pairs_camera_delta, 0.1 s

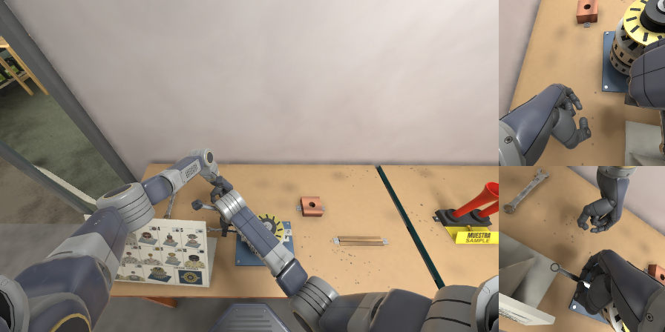R -88 243 736, -15 89 43, 7 -42 90, 0, tips 18 35 107, 19 55 107, 6 45 62, -10 43 56, -22 42 50. L -122 158 840, -24 89 38, -78 5 -63, 8, tips 18 -31 106, 18 -64 108, 6 -44 74, -10 -41 66, -22 -39 60. Base. Head 0 50. Camera 838, 0 -64 -77

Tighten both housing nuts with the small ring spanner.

R: position x=+0 y=-3 z=+2 rotation rx=+0.2 ry=+1.9 rz=+2.3 grip=-1 thumb thumb_x=+1 thumb_y=+6 thumb_z=-4 index index_x=+0 index_y=-4 index_z=-1 middle middle_x=+0 middle_y=+0 middle_z=+0 ring ring_x=+0 ring_y=+0 ring_z=+0 little little_x=+0 little_y=+0 little_z=+0 | L: position x=+0 y=+0 z=+0 thumb thumb_x=+0 thumb_y=+0 thumb_z=+0 index index_x=+0 index_y=+0 index_z=+0 middle middle_x=+0 middle_y=+0 middle_z=+0 ring ring_x=+0 ring_y=+0 ring_z=+0 little little_x=+0 little_y=+0 little_z=+0 | base forward=+0 left=+0 turn_left=+0.0
